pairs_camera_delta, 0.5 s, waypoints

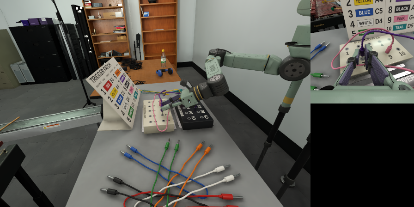R 48 14 687, -84 36 40, 21 -47 86, 13. Base. Camera 447, -6 -87 -49

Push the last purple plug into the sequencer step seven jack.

position x=+0 y=+7 z=+5 rotation rx=-3.4 ry=+9.0 rz=-15.4 grip=-13 | base forward=+0 left=+0 turn_left=+0.0
